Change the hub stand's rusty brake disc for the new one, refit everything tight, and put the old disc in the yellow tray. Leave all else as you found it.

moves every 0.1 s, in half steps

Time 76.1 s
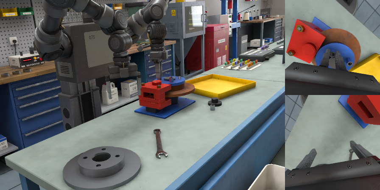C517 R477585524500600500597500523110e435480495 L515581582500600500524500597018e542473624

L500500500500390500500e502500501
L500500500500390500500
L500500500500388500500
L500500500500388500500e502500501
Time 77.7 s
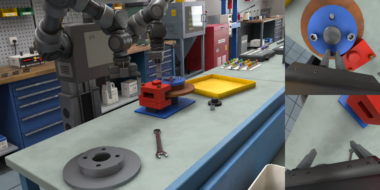C517 R477585524500600500597500523110e435480495 L516581582500600500495500400018e544475624

L498500499500390500500e502500501
L498500499500388500500
L498500499499388502500e502500501
L498500499499390502500
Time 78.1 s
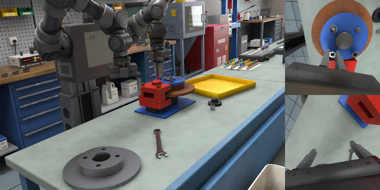C517 R477585524500600500597500523110e435480495 L515581582500600500571500429018e544475624

L498500499500400500500
L498500499500414500510
L498500499500448500500e499500502
L498500499500482500500
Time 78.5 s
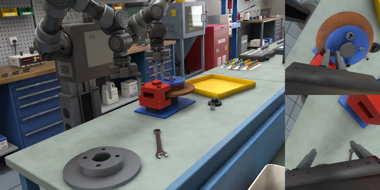C517 R477585524500600500597500523110e435480495 L515581582500600500598500481018e545475624

hold
L500498500500504500500
L502500501499524502500
L502500501499550502500
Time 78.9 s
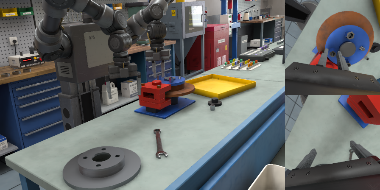C517 R477585524500600500597500523110e435480495 L515581582500600500597500475028e545475625

L500500500500578500500e497496498
L500500500500600500500
L498500499500610500500
L500500500498612499500e496496499
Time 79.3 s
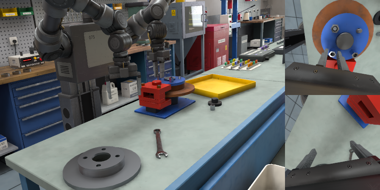C517 R477585524500600500597500523110e435480495 L515581582499600500559501419028e545475624

L500500500498610499500
L499498502500612500500
L500498500500612500500e497496500
L500500500500610500500
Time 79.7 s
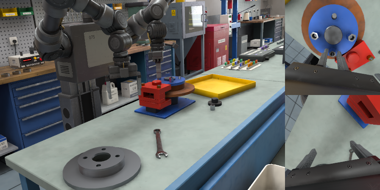C517 R477585524500600500597500523110e435480495 L515581582500600500480500402028e544474624

L500500500500612500500
L500500500500610500500e497498500
L500500500498610499500
L499500502498612499500e496496502
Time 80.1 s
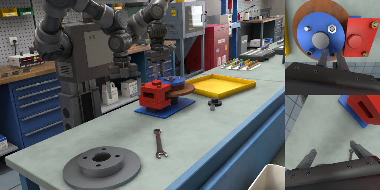C517 R477585524500600500597500523110e435480495 L515581582500600500414500449028e544474624

L499500502500612500500
L500500500500612500500e497496500
L501500498500610500500
L500500500500610500500
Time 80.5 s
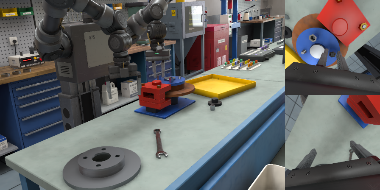C517 R477585524500600500597500523110e435480495 L515581582500600500404500529028e543474624

L500500500500612500500e499498502
L500500500500608500500
L500500500500590500500
L499500502500566500500e499496502
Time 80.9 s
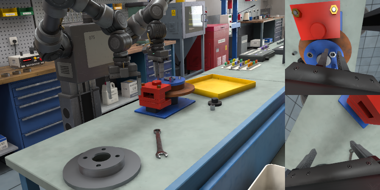C517 R477585524500600500597500523110e435480495 L515581582500600500451500587028e543474624

L500500500500536500500
hold
hold
L499500502500500500482
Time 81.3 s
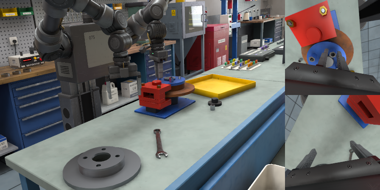C517 R477585524500600500597500523110e435480495 L515581582500600500466500594028e542473624

hold
hold
hold
hold
L500498500500498500492
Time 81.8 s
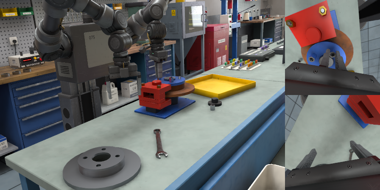C517 R477585524500600500597500523110e435480495 L515581582500600500466500594018e542473624

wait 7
L500496500
hold
hold
L500496500500482500500
L500496500500460500500
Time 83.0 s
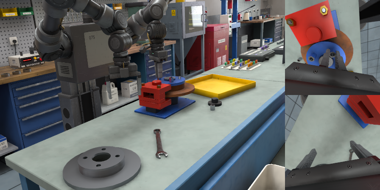C517 R477585524500600500597500523110e435480495 L515581582500600500461500592018e543473624

L500496500500430500500e500498503
L500496500500404500500
L500496500500392500500e500498503
L500496500500390500500
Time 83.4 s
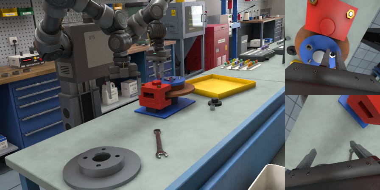C517 R477585524500600500597500523110e435480495 L515581582500600500413500550018e543474624

L500496500500390500500e500498503
L500496500500388500500
L500496500500392500500e500498503
L499496502500390500500
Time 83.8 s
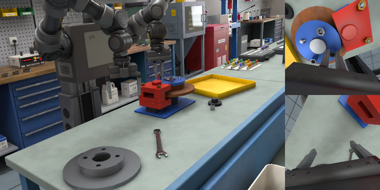C517 R477585524500600500597500523110e435480495 L515581582500600500405500470018e543474624

L499496502500390500500e500498503
L499496502500390500500
L499496502500390500500
L497496500500390500500e500498503
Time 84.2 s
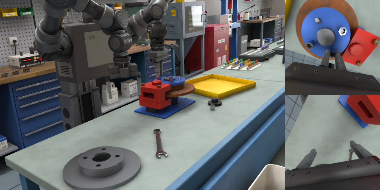C517 R477585524500600500597500523110e435480495 L516581582500600500457500410018e544475625

L497496500500390500500
L497496500500390500500e499498502
L498496499500388500500
L498496499500390500500e502498501
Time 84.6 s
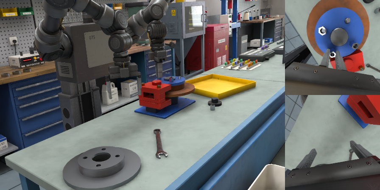C517 R477585524500600500597500523110e435480495 L516581582500600500538500407018e544475625

L498496499500390500500
L498496499500390500500e500498503
L498496499500390500500
L498496499500396500500e500498503
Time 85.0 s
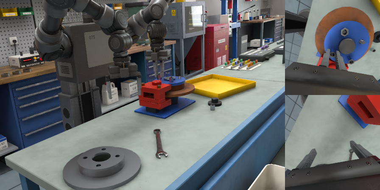C517 R477585524500600500597500523110e435480495 L515581582500600500593500464018e544475625

L498496499500418500500
L500496497500444500500
L498494499500470500500
L500490500
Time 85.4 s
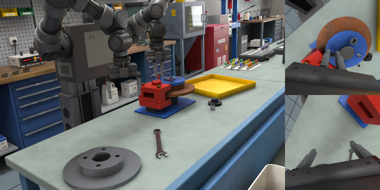C517 R477585524500600500597500523110e435480495 L515580582500600500600500508018e544475625

L500488500
L500490500
L500494500
hold
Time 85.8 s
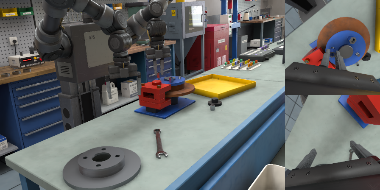C517 R477585524500600500597500523110e435480495 L515578582500600500600500509018e544474626

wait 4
L499500502
hold
hold
L500500500
hold
L500492500
L503476500500502500500
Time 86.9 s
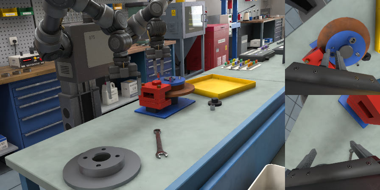C517 R477585524500600500597500523110e435480495 L515577582500600500600500509018e544473626

L511468496500510500500e491478521
L524468488500520500500
L544478479500536500500
L569490470500554500500
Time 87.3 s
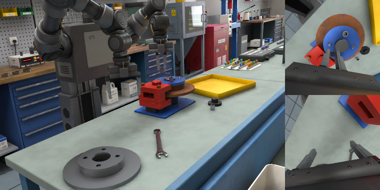C517 R477585524500600500597500523110e435480495 L521571579500600500600500493018e543471630

L586498461500568500500e508510499
L596500458498576499500e506510489
L599504455498582499500e516526482
L597512457498584499500e527544475
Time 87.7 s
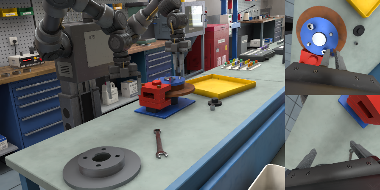C517 R477585524500600500597500523110e435480495 L540571571499600500581501442018e546474629

L593528459500584497500e531558471
L586548461500582497500e533570465
L582562463498584499500e531578461
L578568465498584499500e524578460
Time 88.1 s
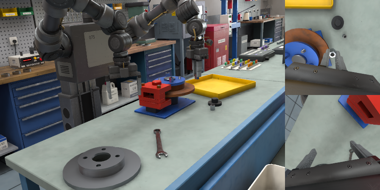C517 R477585524500600500597500523110e435480495 L560580562499600500532501405018e553489621

L576570465500582497500e518580458
L573572465500580497500e510582452
L573572465498580499500e503584451
L573570465498580499500e492586445
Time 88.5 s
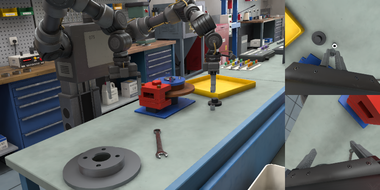C517 R477585524500600500597500523110e435480495 L576595555499600500472500404018e555506611

L561566471498570499500e485582445
L543566478500556497500e485576455
L524558488500534497500e486564469
L508546496498514499500e494548488
